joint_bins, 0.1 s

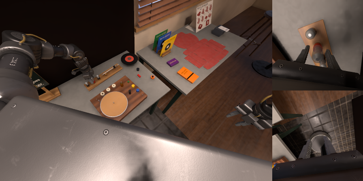R joints 106 72 -116 132 -79 -3 14, 347 -430 252, -1 0 -100, -71 -70 0, 39. L joints 80 49 -125 70 -48 7 51, 504 509 56, -1 0 -100, 90 43 -1, 51. Torso joints 874. Base. Camera 114 16 753, 47 12 -87, 25 -97 0

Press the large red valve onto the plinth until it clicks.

128 128 128 128 128 128 128 90 126 127 128 126 129 128 128 118 128 128 128 128
